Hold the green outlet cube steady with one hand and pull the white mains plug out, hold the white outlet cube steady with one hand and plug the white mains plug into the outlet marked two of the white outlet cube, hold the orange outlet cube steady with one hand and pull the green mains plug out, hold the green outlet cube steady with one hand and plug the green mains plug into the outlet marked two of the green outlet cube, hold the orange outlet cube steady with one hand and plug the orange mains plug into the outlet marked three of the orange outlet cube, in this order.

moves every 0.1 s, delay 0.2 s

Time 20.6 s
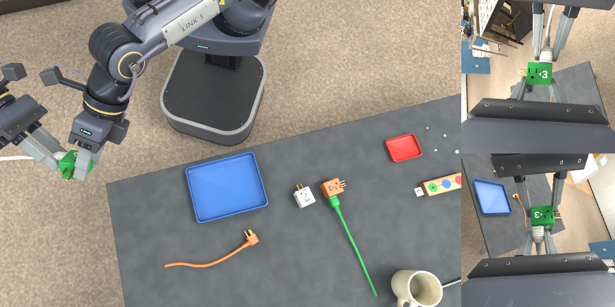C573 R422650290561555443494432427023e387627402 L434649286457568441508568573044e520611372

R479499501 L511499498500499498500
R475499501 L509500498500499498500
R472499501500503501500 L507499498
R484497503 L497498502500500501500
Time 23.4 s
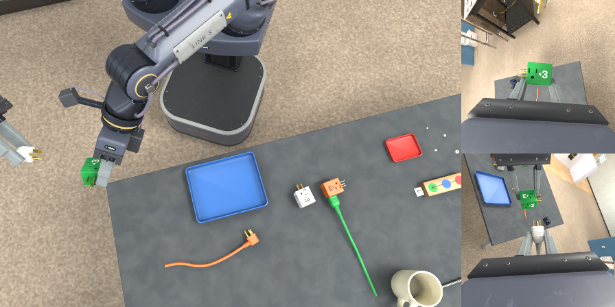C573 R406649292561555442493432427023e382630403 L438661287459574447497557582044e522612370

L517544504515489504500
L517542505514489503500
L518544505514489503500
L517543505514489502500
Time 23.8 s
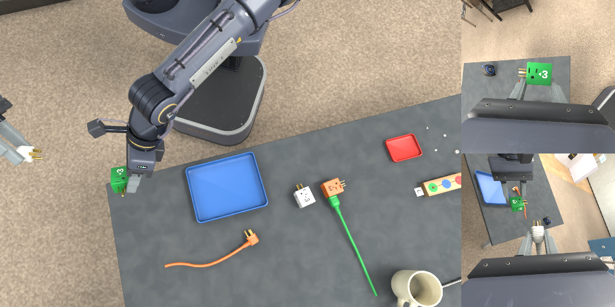C573 R406648293561555442493432427023e382630403 L446682288462583459479535591044e524616366

L517543505514488502500
L517544505514488501500
L516545504512489501500
L515548504511489500500
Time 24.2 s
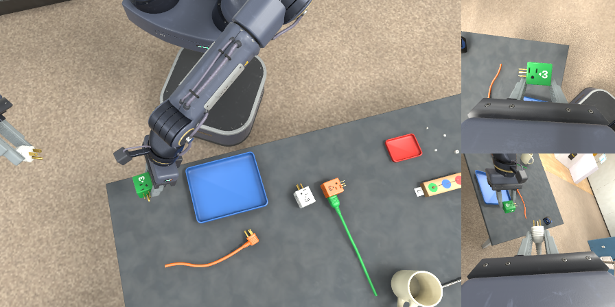C573 R406648293561555442493432427023e382630403 L453701290465589471462515591044e525622360

L511545503508492500500
L506539502504496500500
L503531501
L501522501
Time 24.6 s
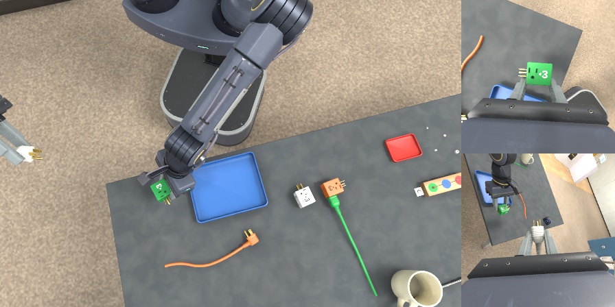C573 R406648293561555442493432427023e382630403 L459720291468593480449501586044e524629354

L501515501500500500500
L500510502
L500504501
L500501501500500500521
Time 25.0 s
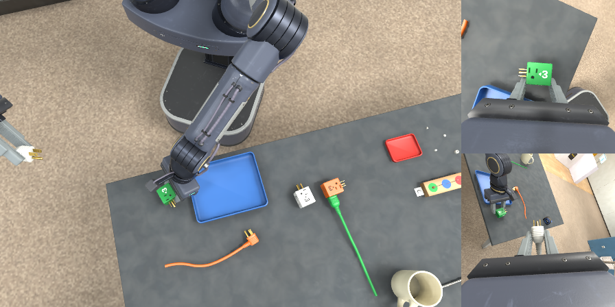C573 R406648293561555442493432427023e382630403 L460731291468593481448500586044e523634351

hold
hold
hold
hold
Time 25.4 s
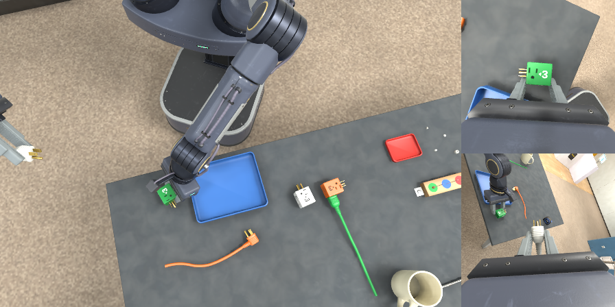C573 R406648293561555442493432427023e382630403 L460732291468593481448500585044e523635351

hold
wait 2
R506501503501500501500 L503491502
R513503505503501501500 L506482504
R524504508506503503500 L510467505
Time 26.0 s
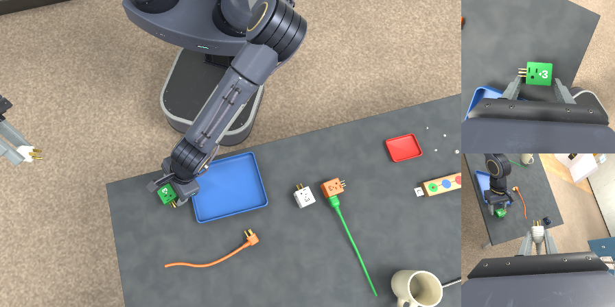C573 R406648293561555442493432427023e382630403 L460733291468593481448499585065e523635351

R534506511509504504500 L514458505501500499500
R541507513510505504500 L529462502502501494500
R543509513511506505500 L544475498504502490500
R545510514512507505500 L555487494506503487500
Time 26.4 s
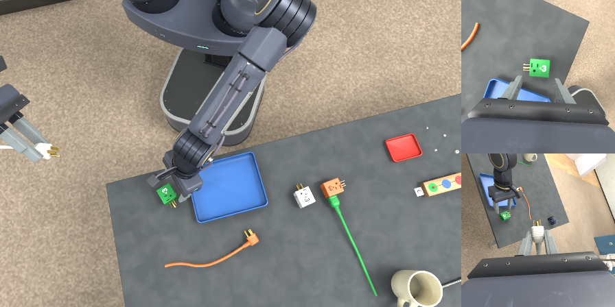C573 R413650294558560445492436423023e385624405 L463723292468593481448500585065e527628355

R544509514511507505500 L557496494507503486500
R543509514511507505500 L558500494506503485500
R543508514511507506500 L558500494506503485500e507508494
R545508515511507506500 L561499494507503485500
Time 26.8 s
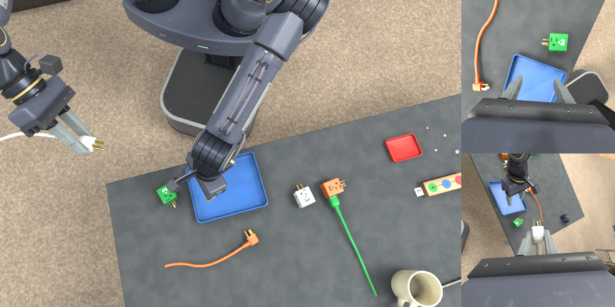C573 R434655300547573451488451414023e395617407 L484714290485598490451502587065e532625358

R545509515511507506500 L560499494508503486500
R543509515510508506500 L559499494508504485500
R542508514510508506500 L558499494507503485500
R541508514509508506500 L558499494507503486500
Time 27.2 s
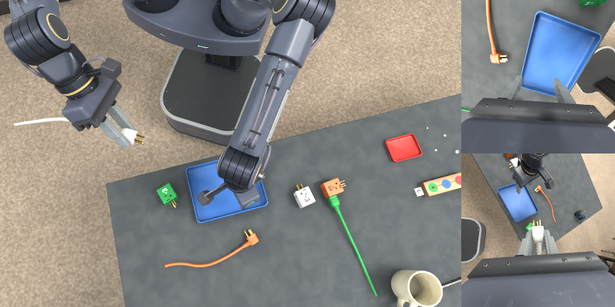C573 R452659305537584459482464409023e408613405 L509714287505600499456503590065e535628356

R537507513508507505500 L554501495507503487500
R529505511506506505500 L544506497506503489500
R522504509505504504500 L533510498504502492500
R514502506503503502500 L518511500502501495500
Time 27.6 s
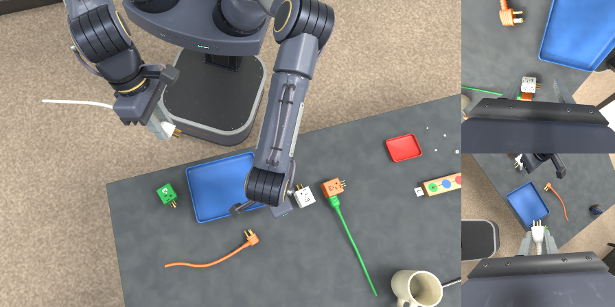C573 R469662310525591467474474407023e423613401 L533714284524597509461501592065e535634352

R509501504502502501500 L508509501
R504500503 L502504501
L501501501
R499499502
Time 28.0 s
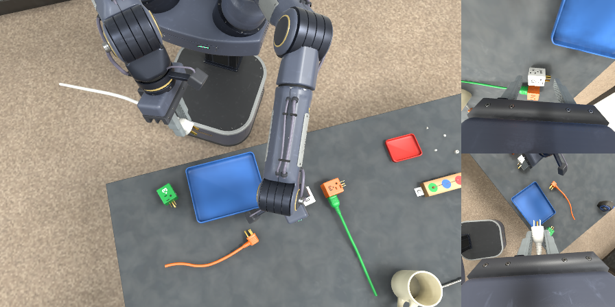C573 R476664312520594471470478407023e430615400 L542719283532594513463500593065e535638350

hold
hold
hold
hold
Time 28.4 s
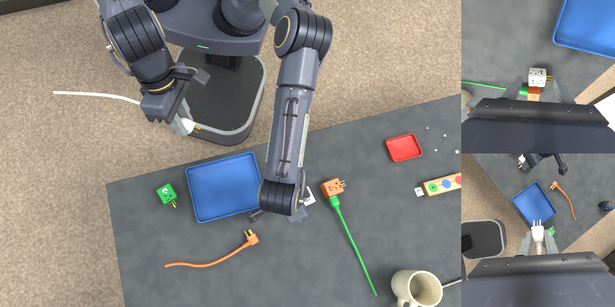C573 R477664313520594471470478407023e430615400 L543719283532594513463500593065e536639350

hold
R498499502 L498499502
hold
hold
